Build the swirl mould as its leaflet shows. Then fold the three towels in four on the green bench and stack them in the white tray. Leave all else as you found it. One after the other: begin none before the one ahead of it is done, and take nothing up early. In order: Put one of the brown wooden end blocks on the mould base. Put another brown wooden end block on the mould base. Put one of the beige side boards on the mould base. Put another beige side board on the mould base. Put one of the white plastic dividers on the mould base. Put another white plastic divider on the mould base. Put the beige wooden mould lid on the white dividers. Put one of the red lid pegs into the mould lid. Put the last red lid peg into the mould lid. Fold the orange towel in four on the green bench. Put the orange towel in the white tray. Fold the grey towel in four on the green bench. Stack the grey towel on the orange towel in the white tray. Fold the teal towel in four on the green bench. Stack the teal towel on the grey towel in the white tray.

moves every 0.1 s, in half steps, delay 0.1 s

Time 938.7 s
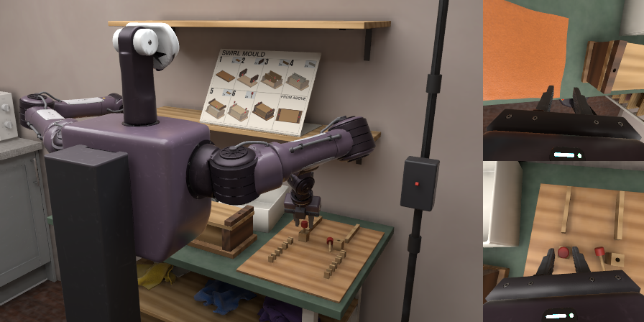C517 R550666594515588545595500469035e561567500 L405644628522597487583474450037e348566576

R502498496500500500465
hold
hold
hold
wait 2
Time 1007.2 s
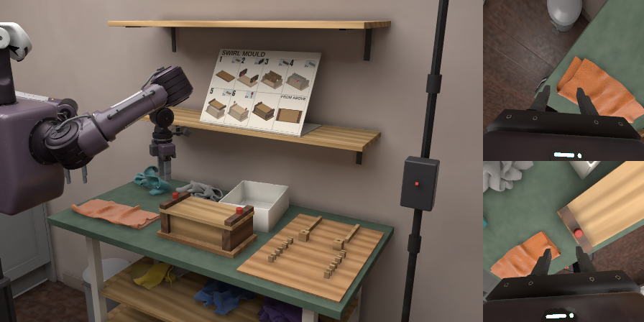C517 R431635624499600500550500414048e451544554 L336657671502600495600498505052e269563650

R579490458500520500497 L519532495503530497500
R578492458498518499500 L520536494503530499505
R570494461499516497500 L522536494503530499500e537504510
R561496466501514498500 L522538494502530496500
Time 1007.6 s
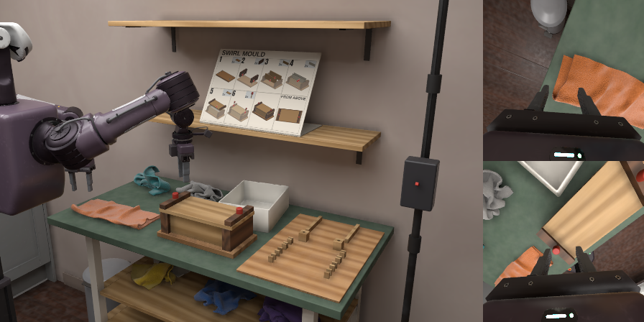C517 R451632614499600500535500406048e456546543 L342665670502600496597497478057e274565652

R546498474500510500500 L518536495502528496500
R530498482500506500500 L515532496503522497500
R512498492 L512524497503516497500
L506514496501512498500
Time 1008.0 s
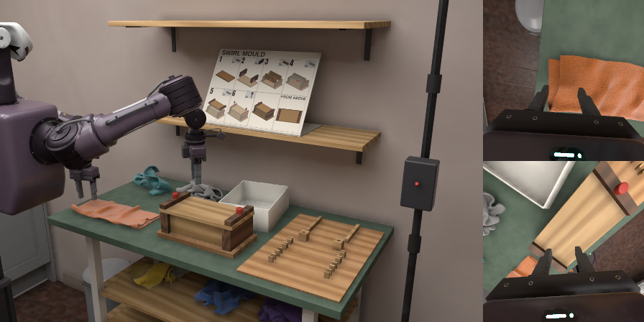C517 R460632609499600500529500404045e459548536 L346673670504600497592496461057e280567653

L502506496
L499502497500502500500
hold
hold
hold
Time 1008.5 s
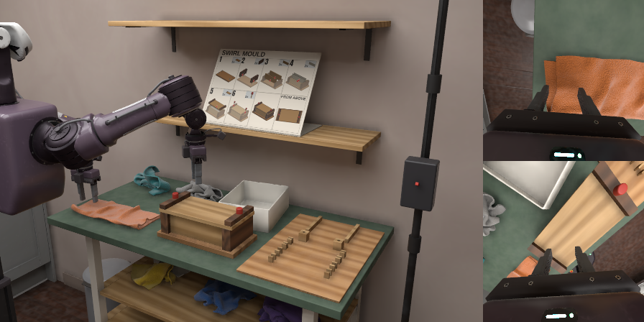C517 R461632609500600500529500404045e459548536 L347675669504600497589495455057e281568654

hold
R496498498
L496498500
R496498498
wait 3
